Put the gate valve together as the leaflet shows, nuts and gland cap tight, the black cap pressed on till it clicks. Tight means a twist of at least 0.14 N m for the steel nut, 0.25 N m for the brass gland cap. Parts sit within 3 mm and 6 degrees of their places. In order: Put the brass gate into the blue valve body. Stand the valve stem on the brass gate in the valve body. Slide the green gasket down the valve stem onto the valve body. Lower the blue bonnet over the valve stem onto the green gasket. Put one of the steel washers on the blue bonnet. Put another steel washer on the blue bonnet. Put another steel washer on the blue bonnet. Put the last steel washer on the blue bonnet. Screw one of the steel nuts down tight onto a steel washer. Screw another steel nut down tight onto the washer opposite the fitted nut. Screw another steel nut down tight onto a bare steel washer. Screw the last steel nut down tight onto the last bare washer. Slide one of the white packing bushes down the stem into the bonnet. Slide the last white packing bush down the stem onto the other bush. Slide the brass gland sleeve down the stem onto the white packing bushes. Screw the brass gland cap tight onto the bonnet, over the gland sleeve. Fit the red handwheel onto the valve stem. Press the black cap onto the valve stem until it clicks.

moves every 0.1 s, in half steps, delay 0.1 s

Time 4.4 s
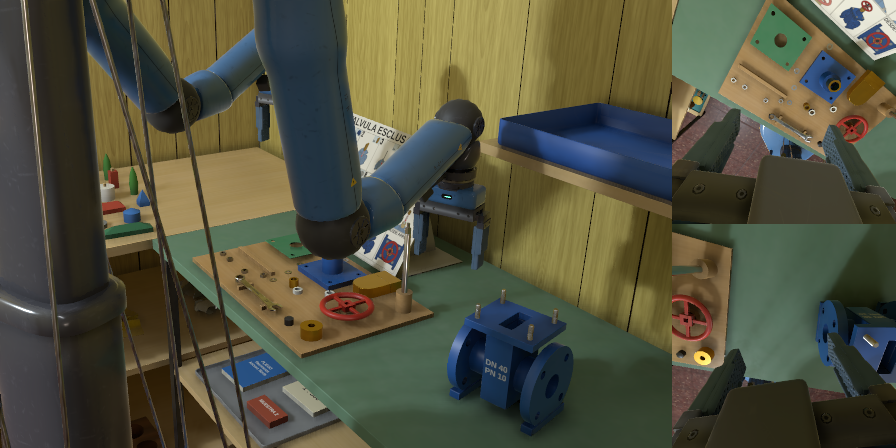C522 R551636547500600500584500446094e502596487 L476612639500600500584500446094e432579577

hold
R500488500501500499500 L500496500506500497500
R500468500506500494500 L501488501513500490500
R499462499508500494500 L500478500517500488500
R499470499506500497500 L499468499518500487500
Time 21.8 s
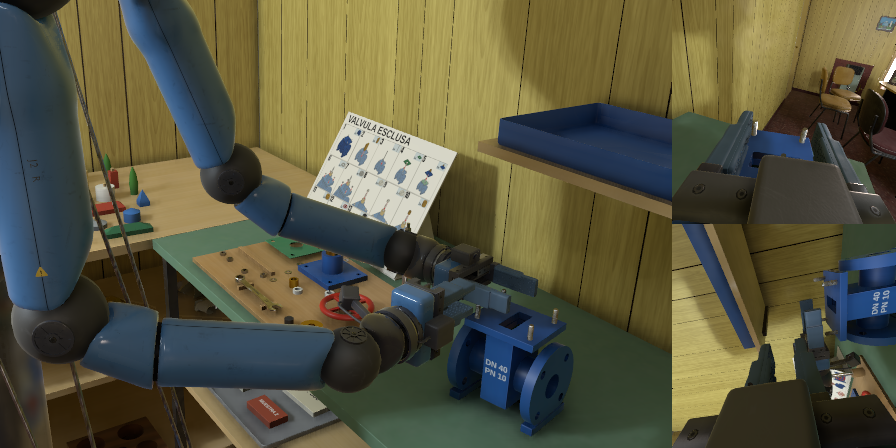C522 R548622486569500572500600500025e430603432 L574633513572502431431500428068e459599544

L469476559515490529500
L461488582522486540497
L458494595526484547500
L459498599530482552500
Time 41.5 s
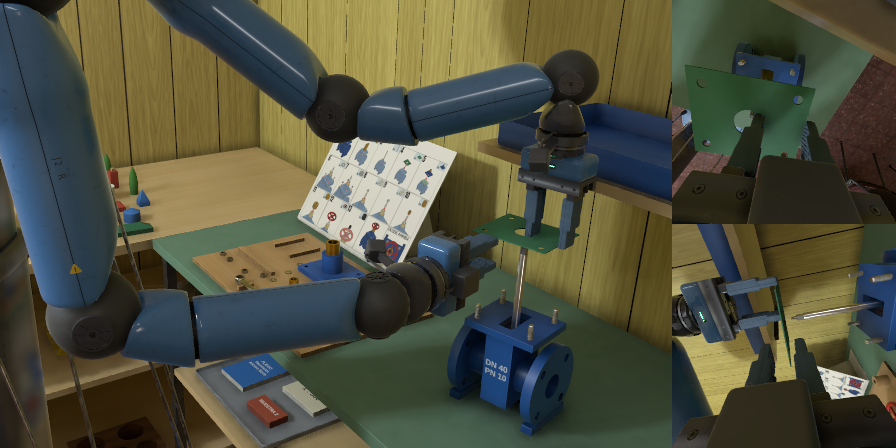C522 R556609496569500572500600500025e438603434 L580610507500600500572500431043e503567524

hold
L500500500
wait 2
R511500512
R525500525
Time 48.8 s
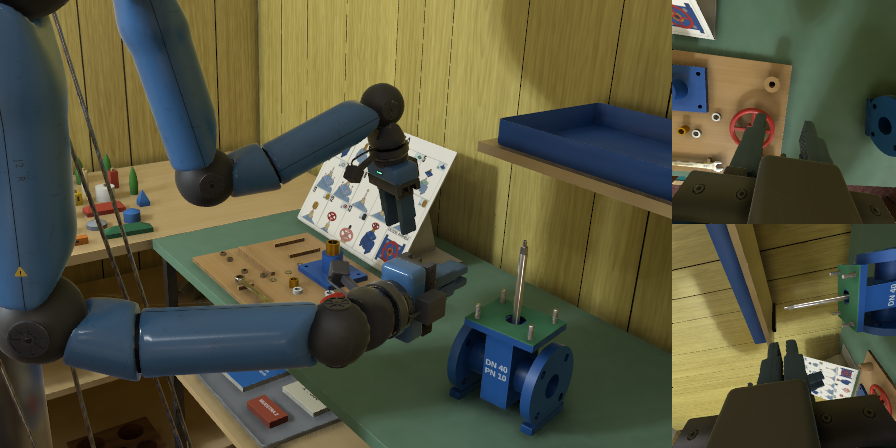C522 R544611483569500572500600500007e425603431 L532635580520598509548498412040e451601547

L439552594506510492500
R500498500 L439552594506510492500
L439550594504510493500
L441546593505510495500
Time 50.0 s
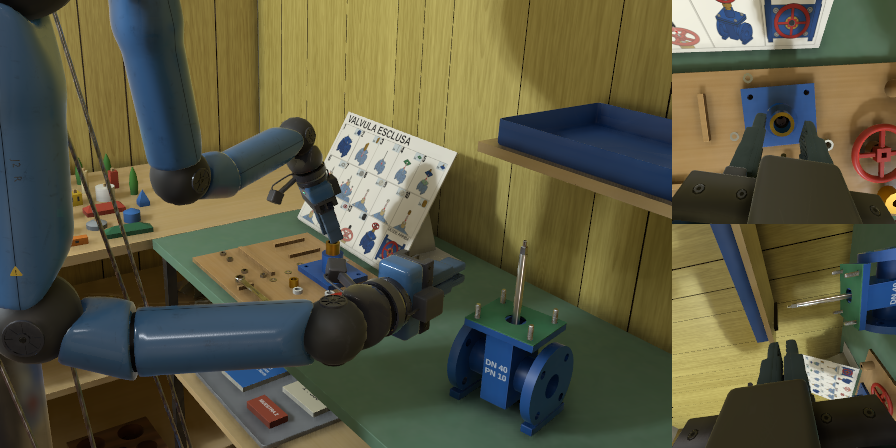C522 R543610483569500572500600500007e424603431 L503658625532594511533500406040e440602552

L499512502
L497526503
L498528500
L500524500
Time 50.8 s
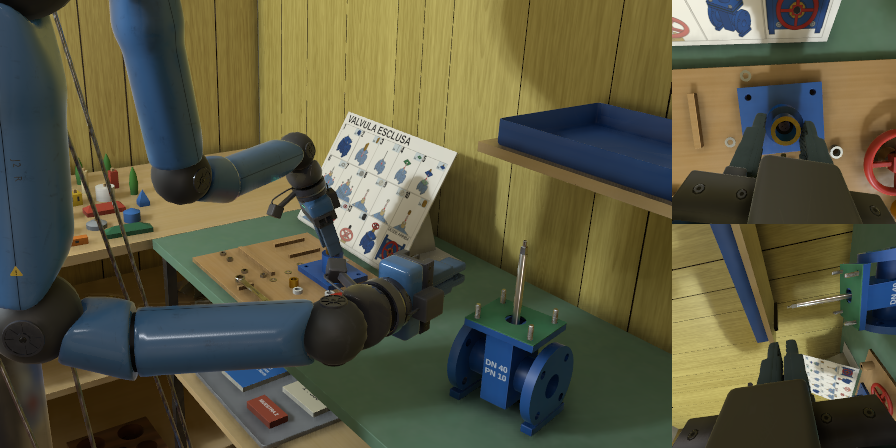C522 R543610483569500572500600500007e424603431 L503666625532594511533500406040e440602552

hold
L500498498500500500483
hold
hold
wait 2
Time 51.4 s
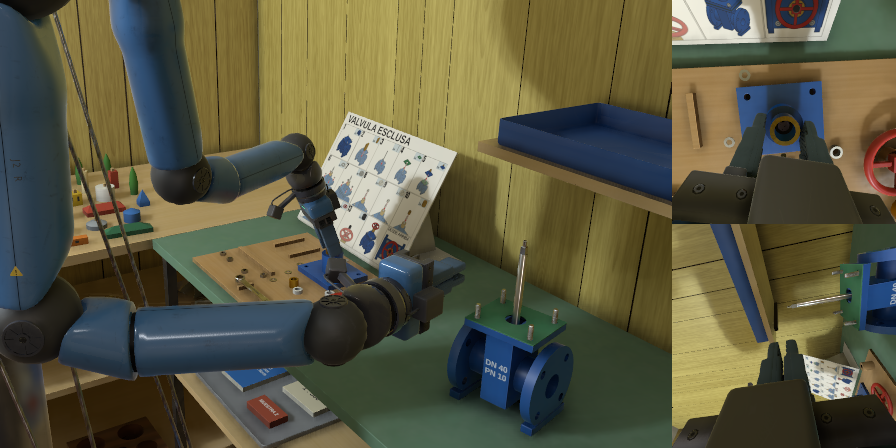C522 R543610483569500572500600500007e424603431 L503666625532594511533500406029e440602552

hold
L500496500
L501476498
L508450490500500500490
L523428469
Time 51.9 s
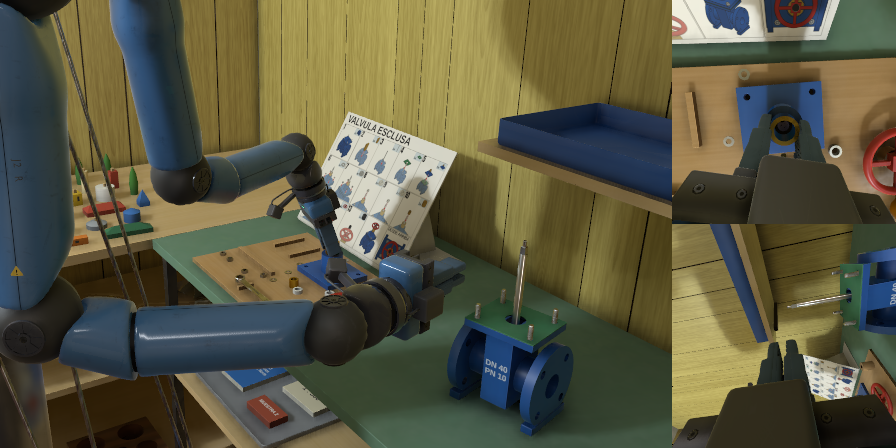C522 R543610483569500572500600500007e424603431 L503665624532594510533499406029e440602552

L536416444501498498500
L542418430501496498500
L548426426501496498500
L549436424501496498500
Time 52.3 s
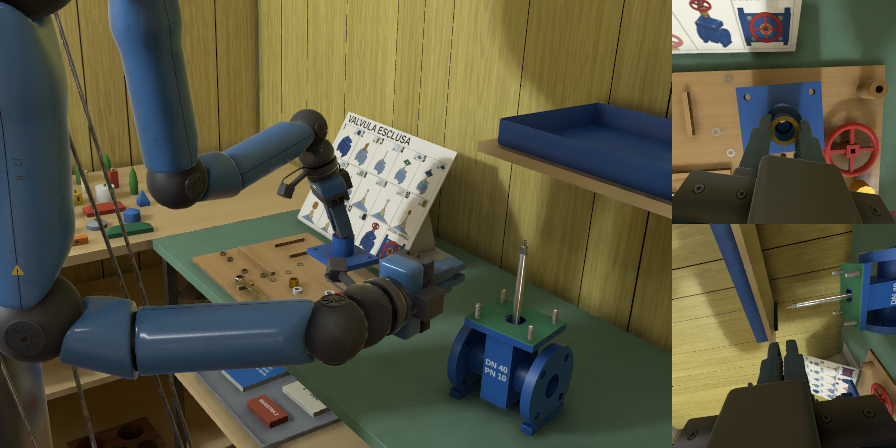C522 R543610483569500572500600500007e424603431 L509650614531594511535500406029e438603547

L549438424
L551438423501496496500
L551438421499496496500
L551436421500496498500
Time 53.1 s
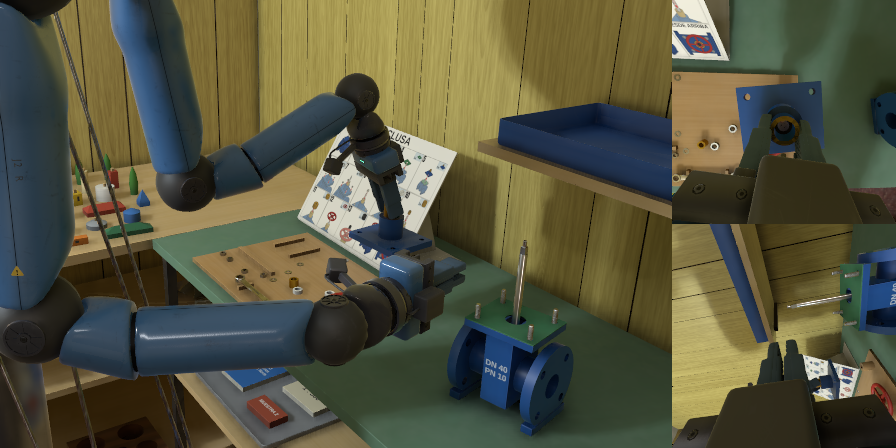C522 R543610483569500572500600500007e423603431 L531627580530594514541500409029e444602545

L549438422501496498500
L549438422501496498500
L550438420499496496500
L550438420499496494500
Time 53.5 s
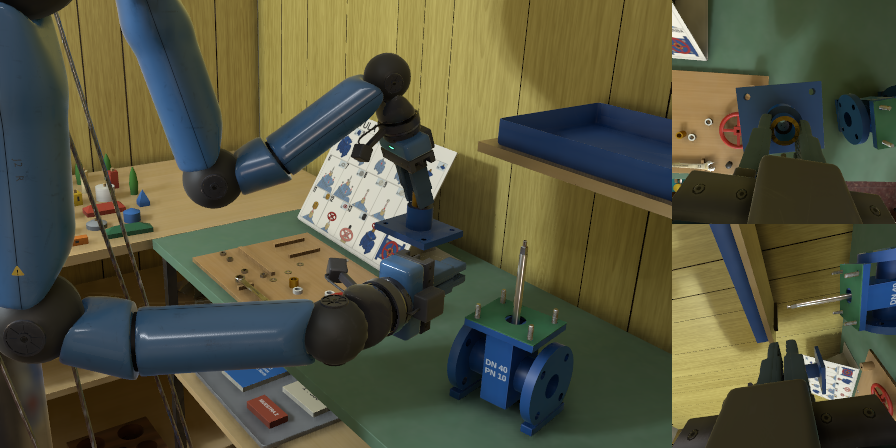C522 R543610483569500572500600500007e423603431 L541615563529594515544501410029e456600544

L549440422500496492500
L549440422501496487500
L549440422499496486500
L550444420497496488500
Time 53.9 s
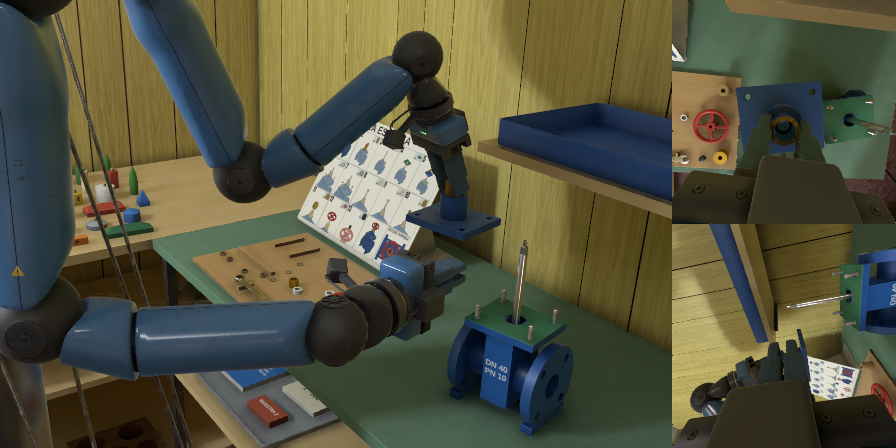C522 R544610483569500572500600500007e424603431 L554602544535592517548498412029e471594537

L550452418498496492500
L551462413499498496500
L549472416499498502500
L541486426500498506500
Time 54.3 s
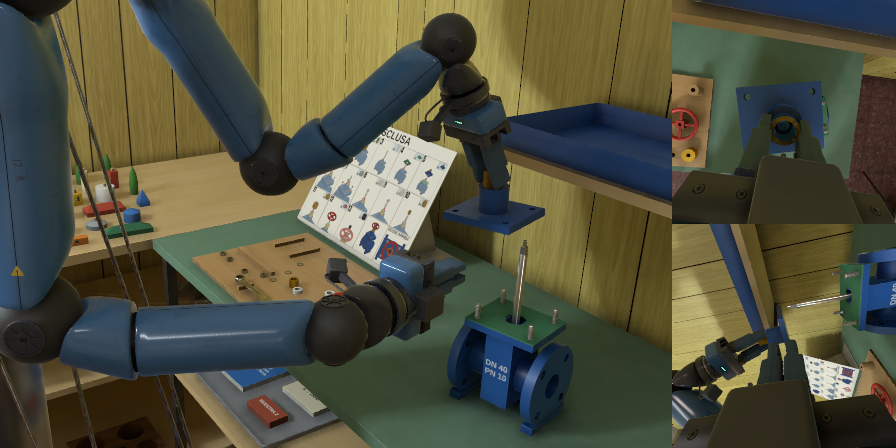C522 R543610483569500572500600500007e423603431 L565594528538591516550495414029e480589531

L532498438500498508500
L518504458502498508500
L509502477502500508500
hold
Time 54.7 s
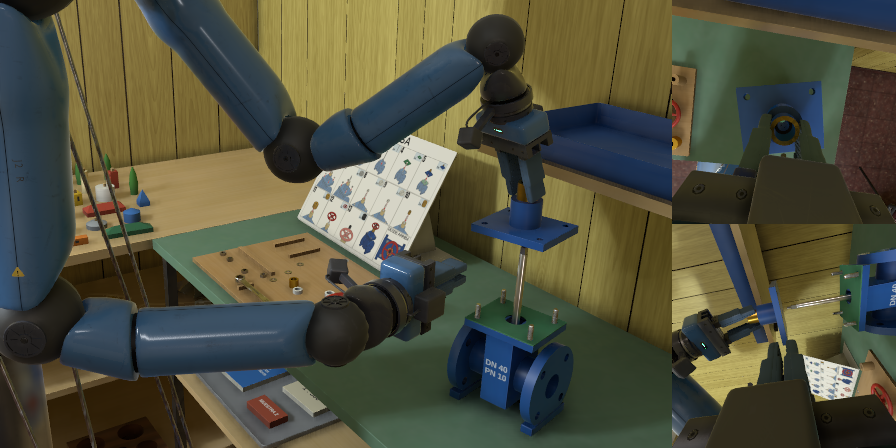C522 R544610482569500572500600500007e423603431 L573595514531593517552499415029e488582523

hold
L496492501
hold
hold
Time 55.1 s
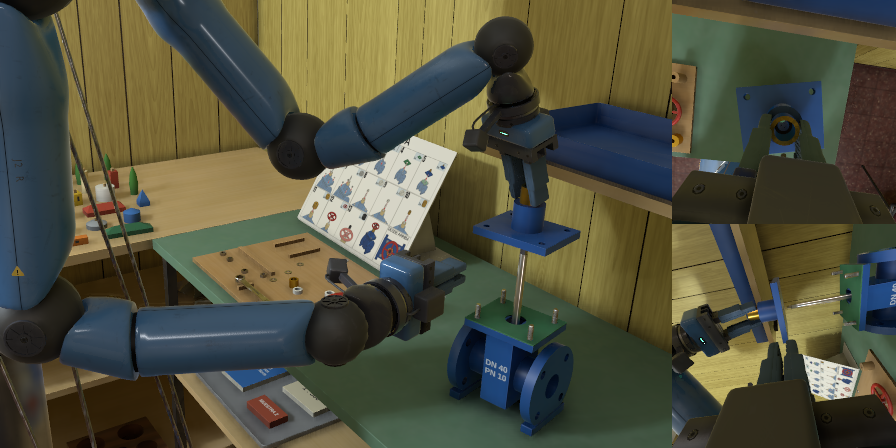C522 R543610483569500572500600500007e423603431 L573596514529594517552500414029e489581523

hold
L496490499
L495490497
hold
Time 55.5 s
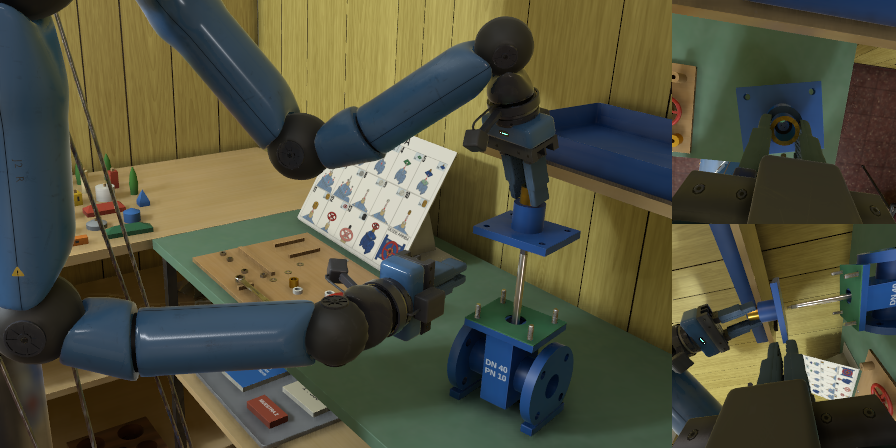C522 R544610483569500572500600500007e424603431 L573596513529594517552500414029e489581523

hold
hold
L496504501
L497514503
R498498500 L496516501
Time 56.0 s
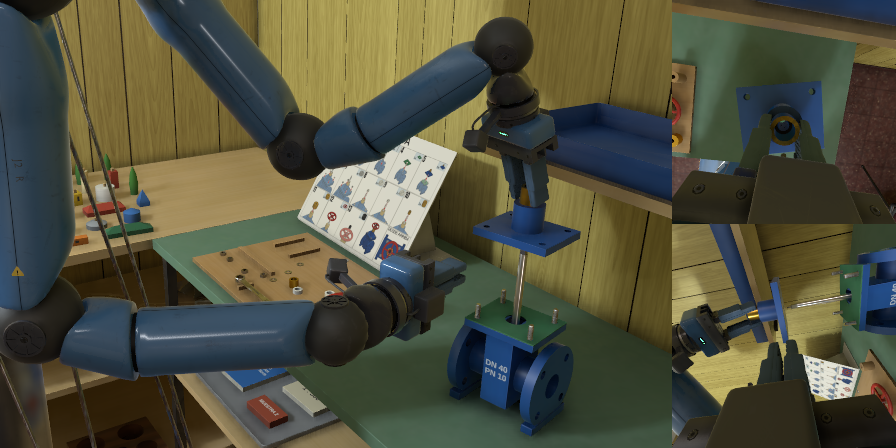C522 R544610483569500572500600500007e424603431 L573596513529594517552500414029e489581523

L498510499
L496508499
L496508499
L496508499
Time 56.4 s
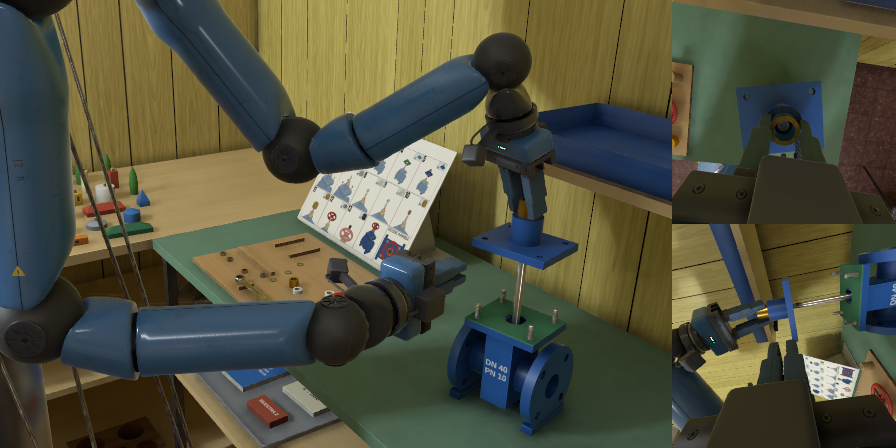C522 R544610483569500572500600500007e424603431 L573601514529594517552500414029e487582523

L498508499502498500500
L498516499
L496528499
L496538499
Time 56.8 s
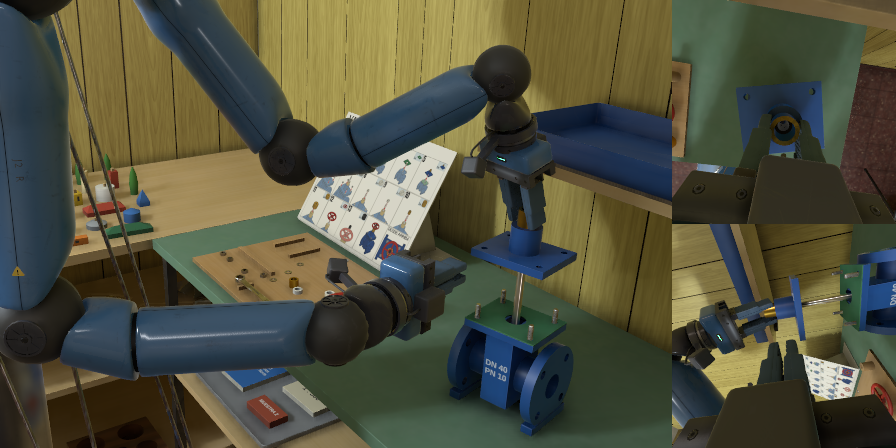C522 R544610483569500572500600500007e424603431 L573605513529594518552500415029e486583524

L496544499
L496546499
L496544499
L498532499
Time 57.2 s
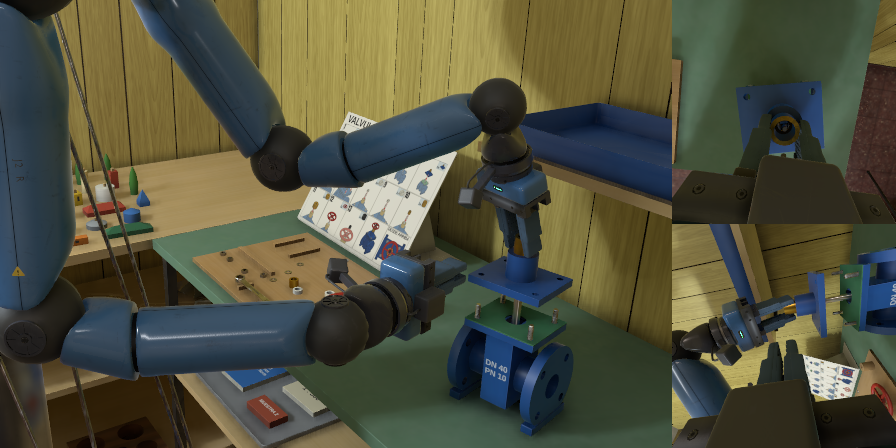C522 R544610483569500572500600500007e424603431 L573618513529594518552500415029e482587525

L496520499
L496504499
hold
L498490499500500498500
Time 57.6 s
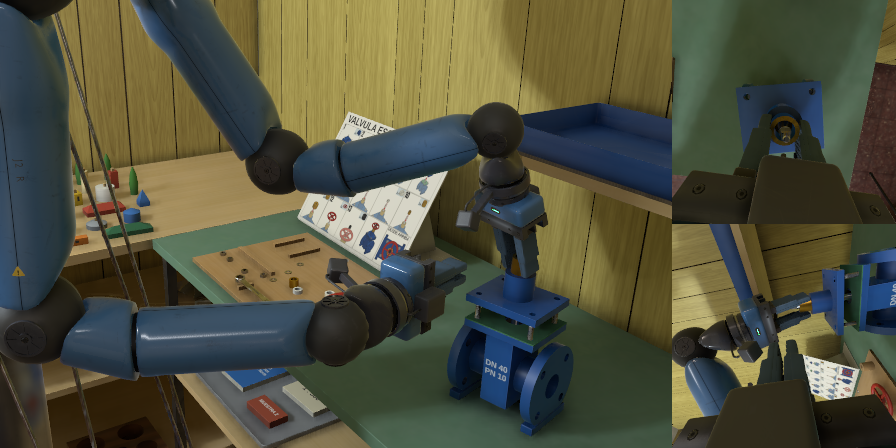C522 R544610483569500572500600500007e424603431 L573623513529594518552501415029e481587525

hold
hold
hold
L498496500
L498500500
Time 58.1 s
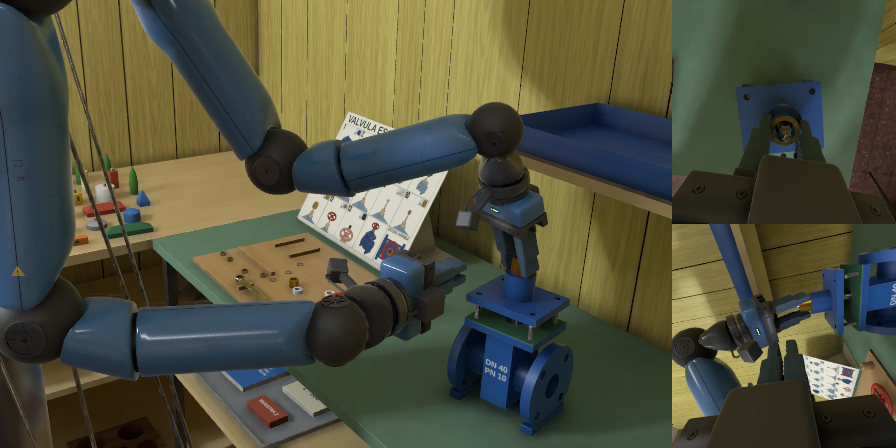C522 R544610483569500572500600500007e424603431 L573623513529594518552500415029e481587525

L496502499
L496502499
L498502499
L498502499
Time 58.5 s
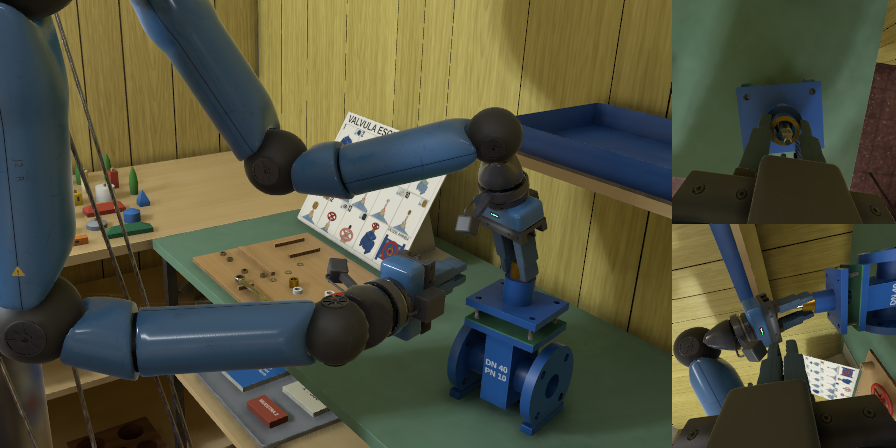C522 R544610483569500572500600500007e424603431 L573625513529594518552500415029e481588525

L498500499
L496500499
L496500499
L498502499
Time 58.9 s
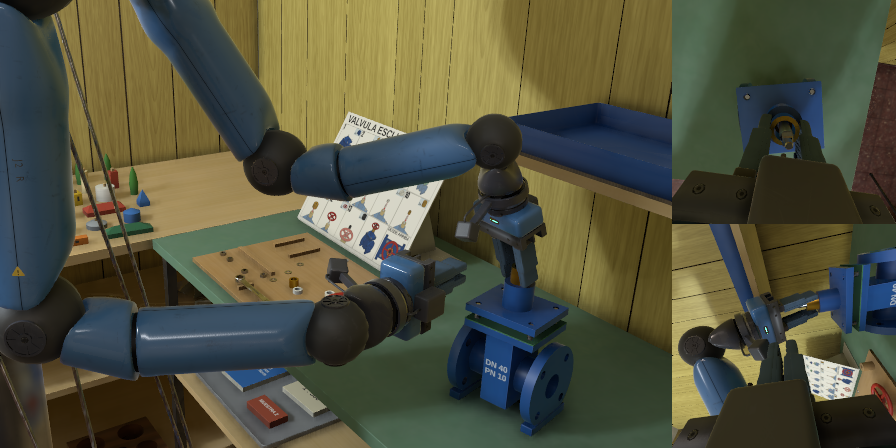C522 R544610483569500572500600500007e424603431 L573628513529594518552500415029e480588525

L498502500
L498500500
L496500499
L496500499
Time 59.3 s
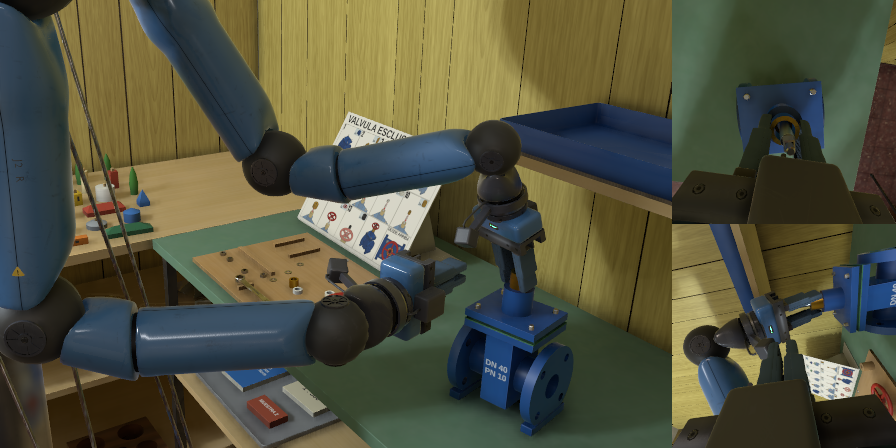C522 R544610483569500572500600500007e424603431 L573630513529594518552500415029e480588526

L496498499
hold
hold
L498492499
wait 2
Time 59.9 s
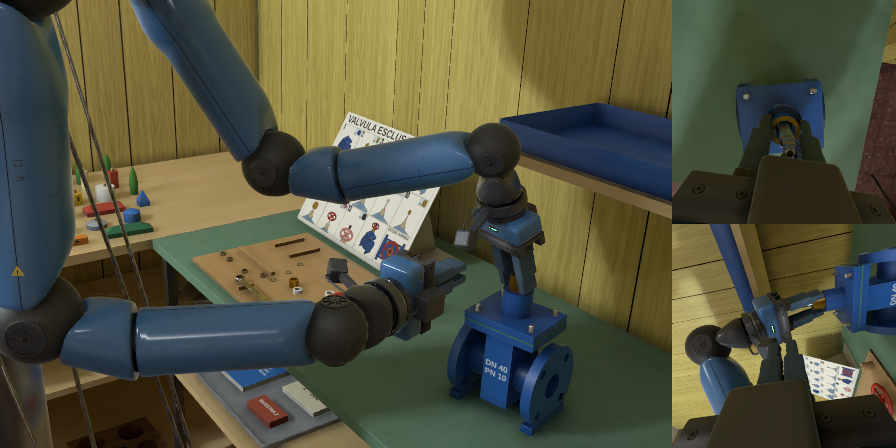C522 R544610483569500572500600500007e424603431 L573630513529594518552500415029e480588525

hold
L498498500500500500513
hold
hold
hold
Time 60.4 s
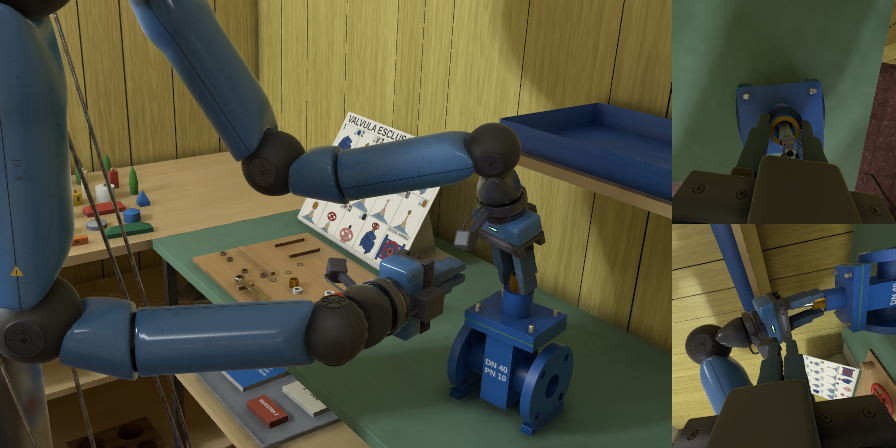C522 R543610483569500572500600500007e424603431 L573630513529594518552500415042e480588525

hold
hold
L498490500
L496464499
L481438499499500502500
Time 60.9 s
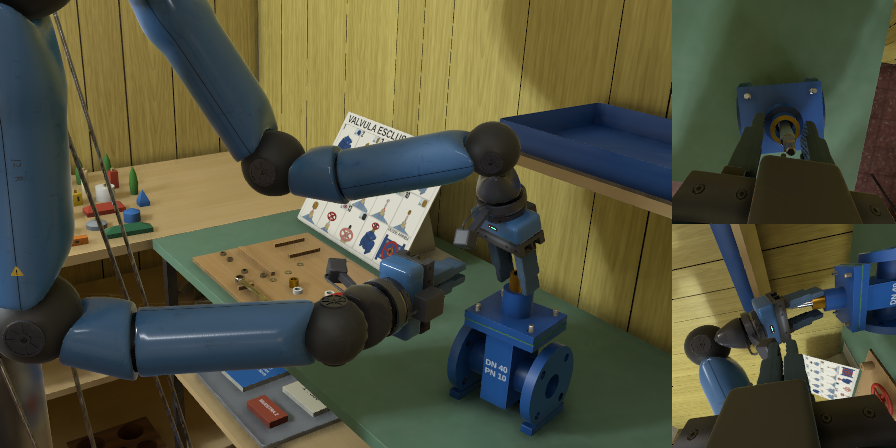C522 R543610483569500572500600500007e424603431 L572628513529594518552500415042e480588525

L447424495497500505500
L419436506497500505500
L406478538498500507500
L411516574496498507500
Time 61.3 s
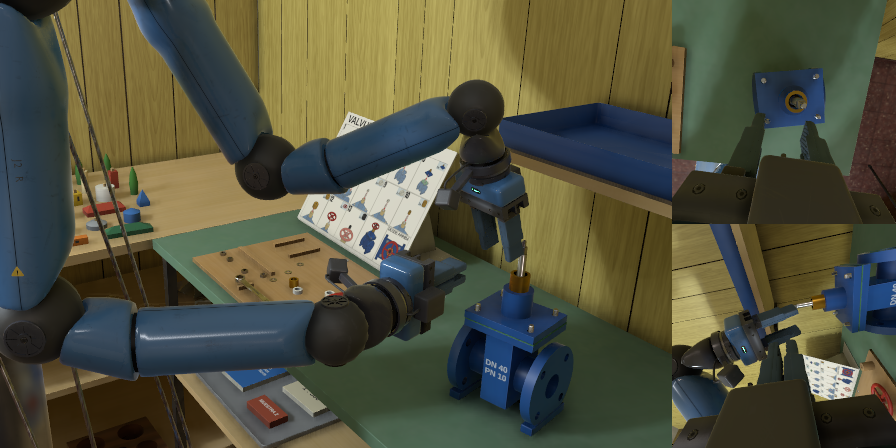C522 R543610483569500572500600500007e424603431 L560614514527595516552500415042e472593528

L430538598496498507500
L447546612496500509500
L461548615496500509500
L465548616496498507482
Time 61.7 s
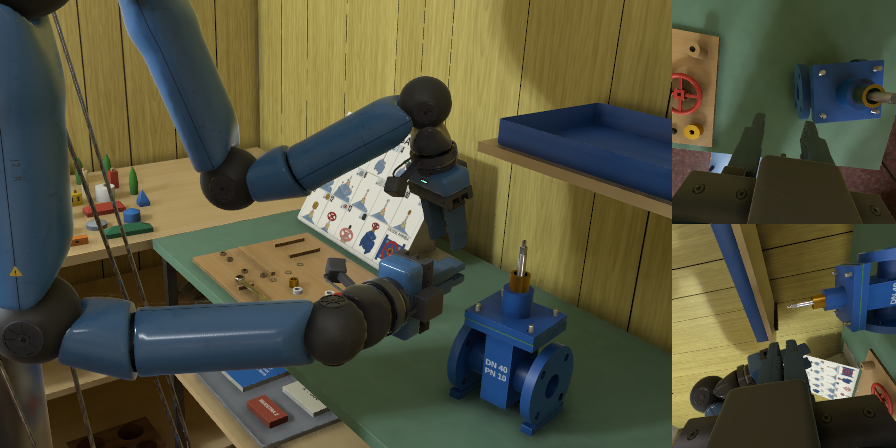C522 R543610483569500572500600500007e424603431 L547621533522597513552499415042e462598536

L464548614498498507500
L464548614498500507500
L465546616496500507500
L465548618496498507500
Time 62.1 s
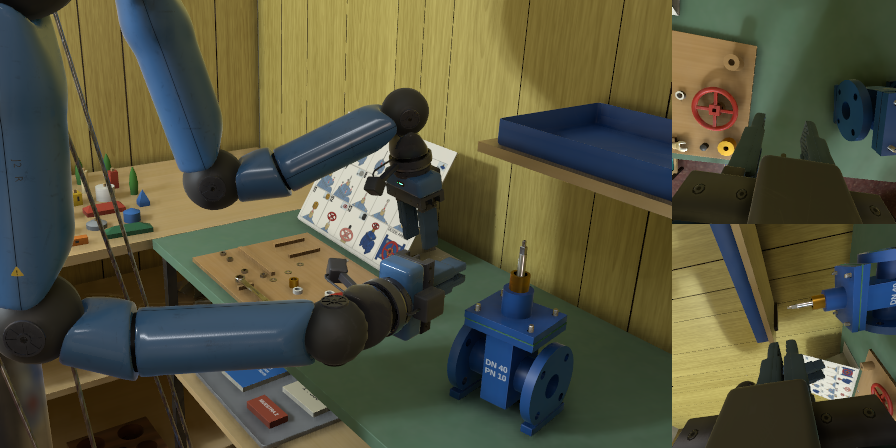C522 R543610483569500572500600500007e424603431 L538633561516598509553499415030e453600544

L467548617498498507500
L467548615498500509500
L468546613498500509500
L467544615498498507500
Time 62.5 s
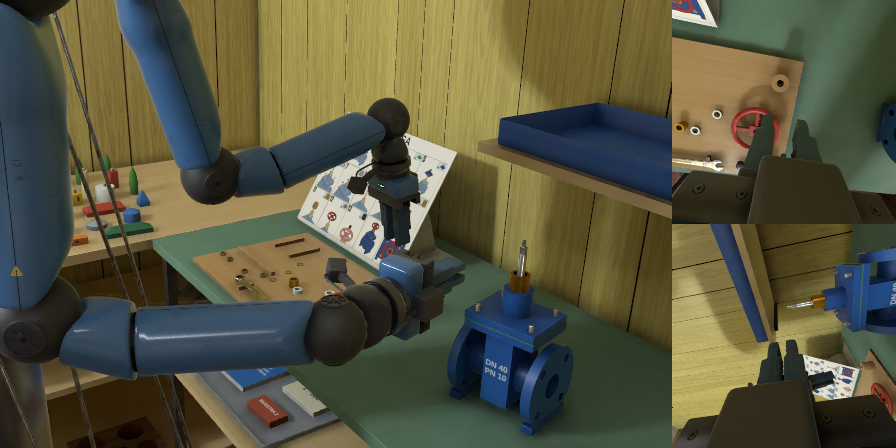C522 R543610483569500572500600500007e424603431 L531644587510599506553499415024e454600551

L465544616498498507500
L463544616498500507500
L461542617498500507500
L461540615498500507500
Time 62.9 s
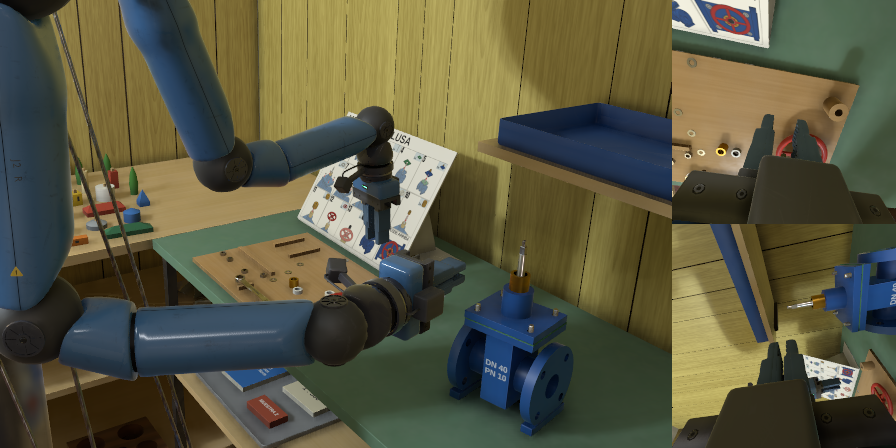C522 R543610483569500572500600500007e424603431 L524653609506600503554499416024e457598559

L458538612499500504500
L459532601499500504500
L463524585499500504500
L471518567501500504500
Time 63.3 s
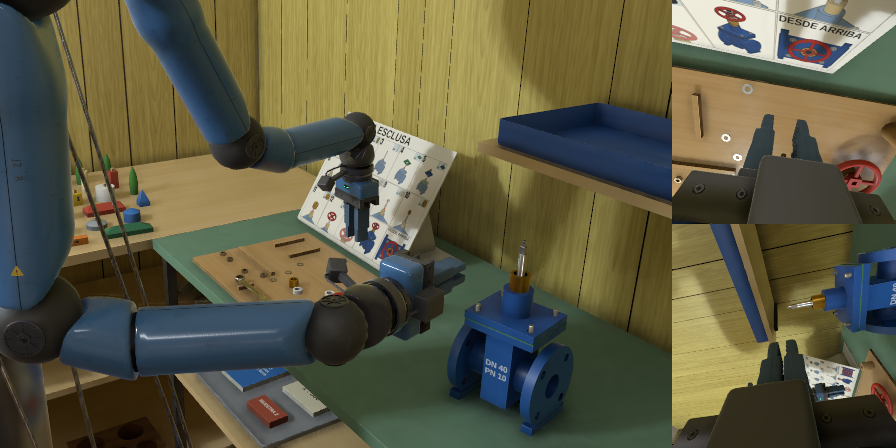C522 R543610483569500572500600500007e424603431 L514662635502600500554499416024e462590577

L480512544
L490506525
L497500511
hold
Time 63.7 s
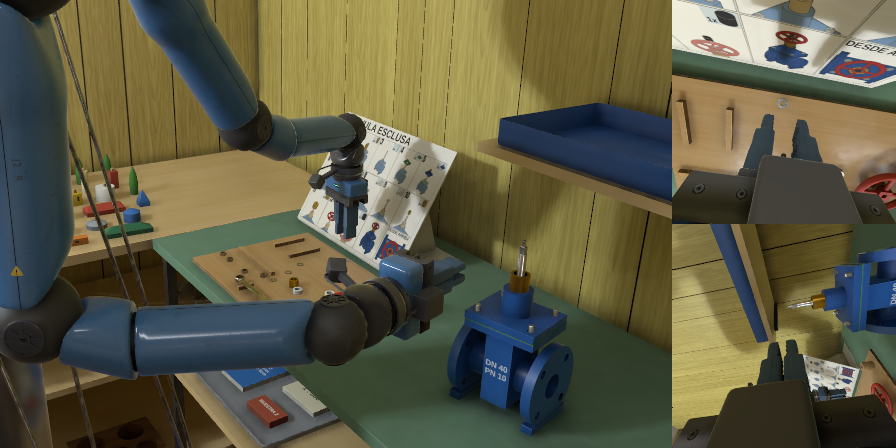C522 R543610483569500572500600500007e424603431 L510665644500600500554500416024e463587582

hold
hold
hold
hold
L500502500
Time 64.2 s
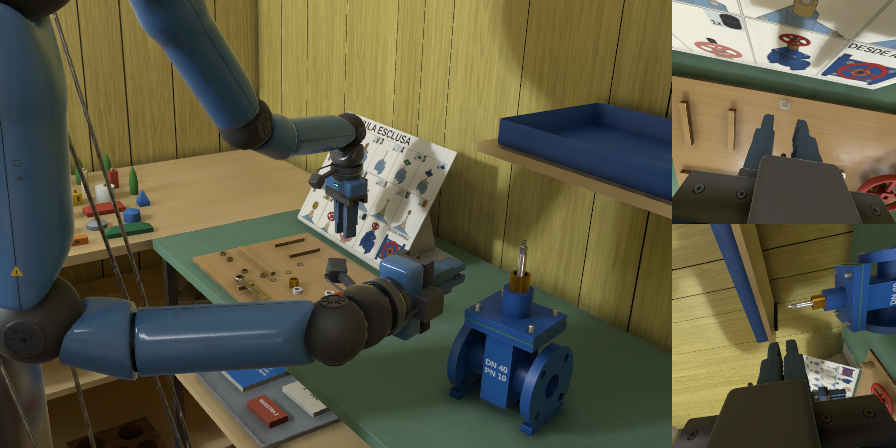C522 R543610483569500572500600500007e424603431 L510665644500600500554500416024e463587582

hold
hold
hold
R500502500 L500502500
R500514500e498514500 L500514500e503512503
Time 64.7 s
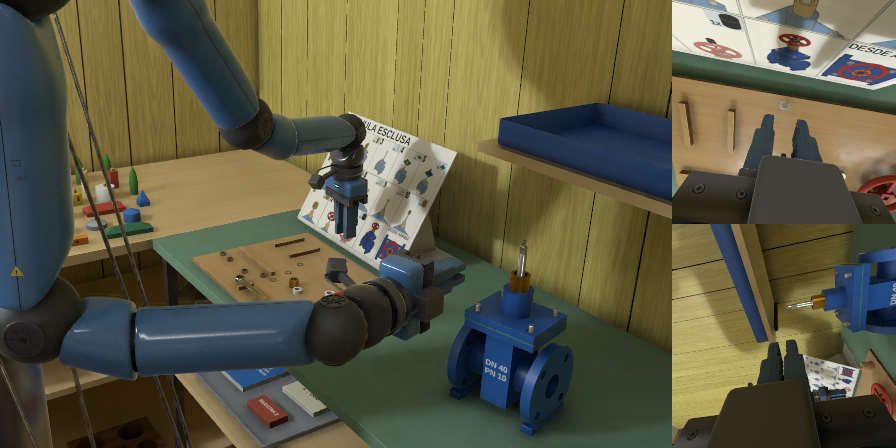C522 R543610483569500572500600500007e424603431 L510665644500600500554500416024e463587582

R500528500e498530500 L500528500e502528501
R500534500e498538500 L500534500e500538502
R500528500e498534500 L502528501e500532502
R500516500e498518500 L500514500e500518502
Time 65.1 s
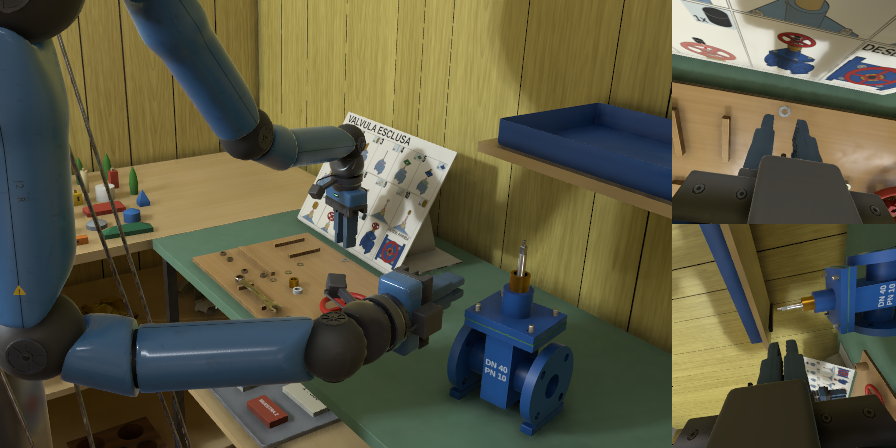C522 R543616483569500572500600500007e424608431 L510671644500600500554500416024e463592582

L500502500e500504502
Le500498502
hold
hold
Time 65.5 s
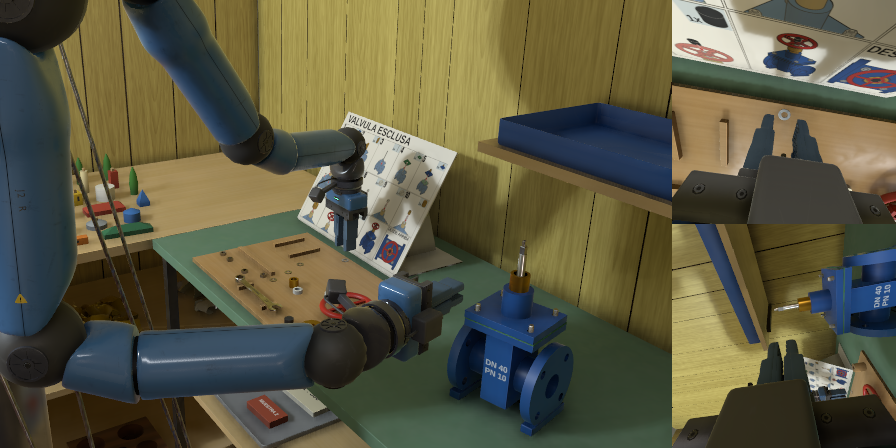C522 R543618483569500572500600500007e424610431 L510672644500600500554500416024e463594582

L500510498
L500518498
L500520500500498500500
L500518500
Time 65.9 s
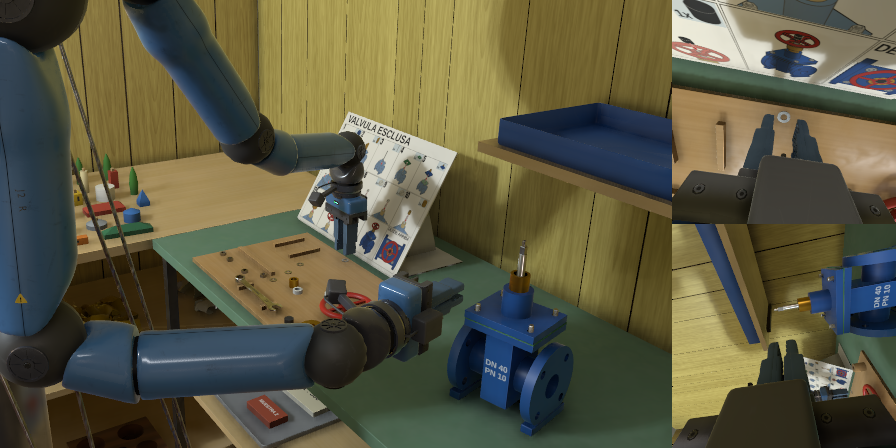C522 R543618483569500572500600500007e424610431 L510675644500600500554500416024e464593582

L500518500
L500520498
L500518500
L500516500500500500488
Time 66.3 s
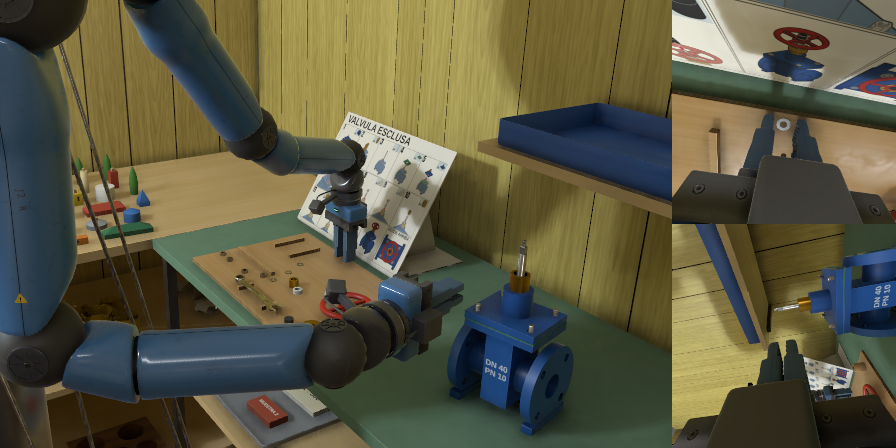C522 R543618483569500572500600500007e424610431 L510680644500600500555500416024e465592584

hold
hold
hold
hold
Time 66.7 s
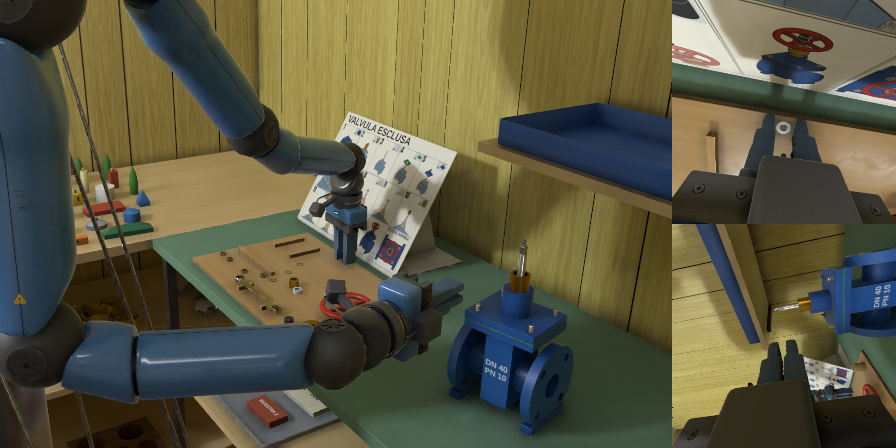C522 R543618483569500572500600500007e424610431 L510680644500600500555500416015e466591585

hold
L500500498
L502482491
L509460477
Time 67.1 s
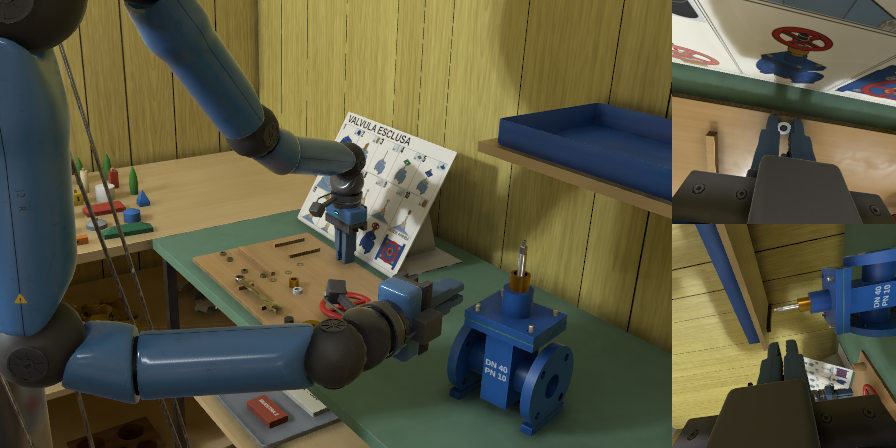C522 R543618483569500572500600500007e424610431 L510680644500600500555500416014e466591585

L524456438500502500500
L537464400
L543468382500502500500
R500500498 L544464378498504500500
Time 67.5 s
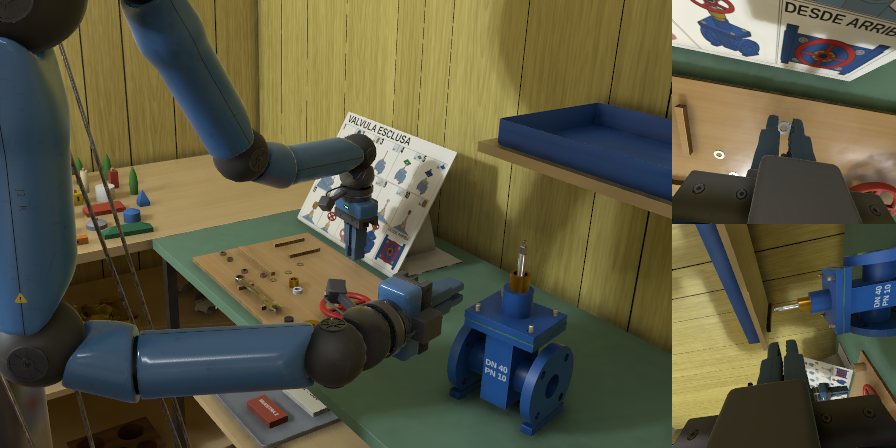C522 R543618483569500572500600500007e424610431 L516671628500600500554500416014e462599573

L544462380498504500500
L545460382
L545458382498504500500
L545456382
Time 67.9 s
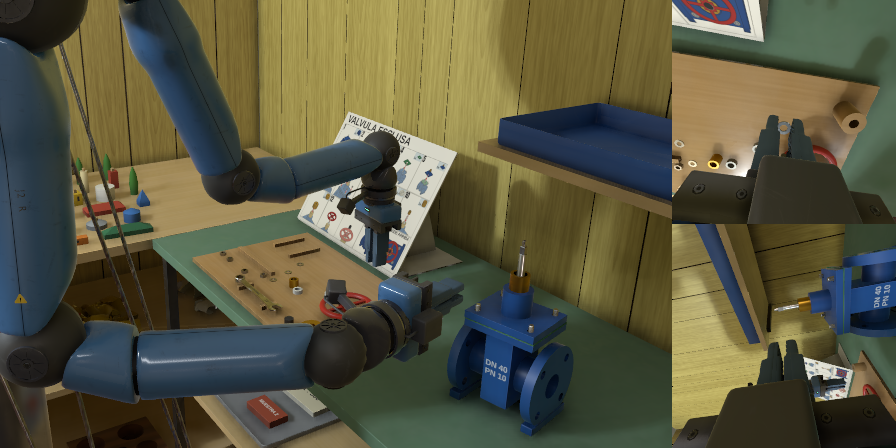C522 R543618483569500572500600500007e424610431 L526663602500600500552500414014e459604559

L544456380498504500500
L544456380
L545456382498504500500
L545454384
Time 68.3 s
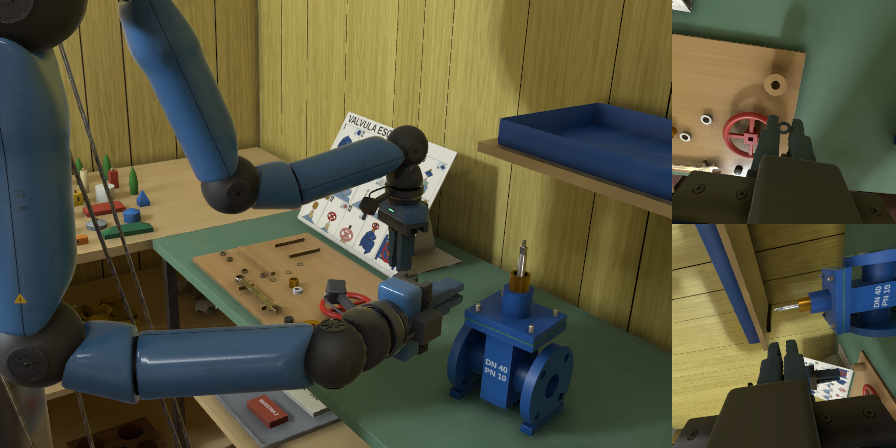C522 R543618483569500572500600500007e424610431 L537652573500600500549500413014e461605549

L545454382500504500500
L545456382
L547456381498504499500
L544460380
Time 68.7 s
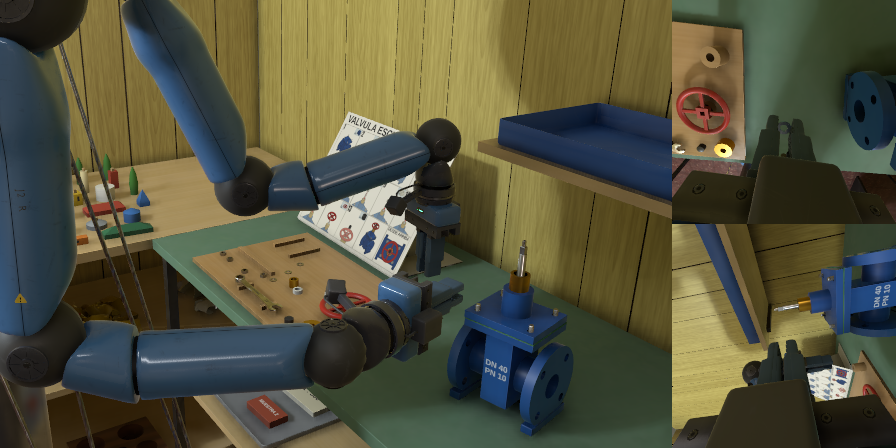C522 R543618483569500572500600500007e424610431 L545644551500600501547501412014e467603544

L544468380498502500500
L542476387498502500500
L537486402
L530496420500502500500
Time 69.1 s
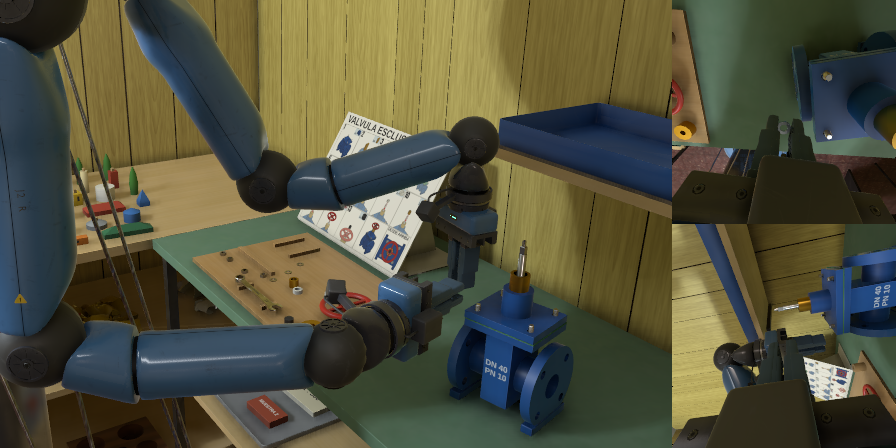C522 R543618483569500572500600500007e424610431 L556637523500600500545500411014e479597534

L519502446
L513504468
L505502486
L501500496
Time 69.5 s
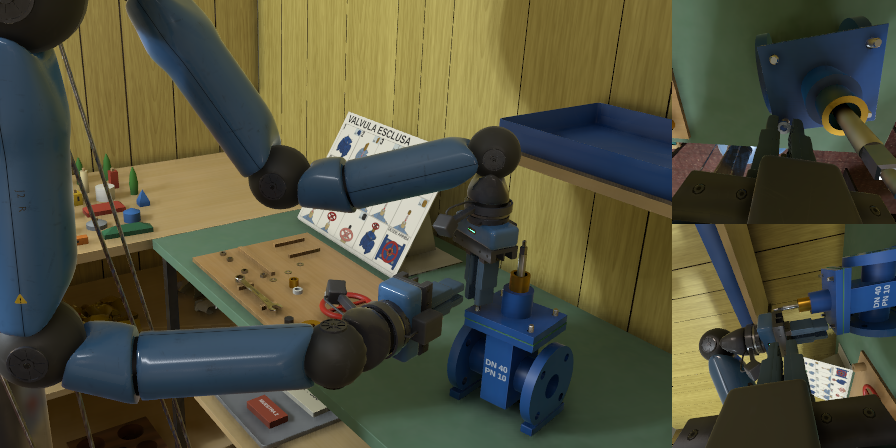C522 R543618483569500572500600500007e424610431 L559638515499600501545501411014e482595530

hold
hold
hold
L500502498
L498508499
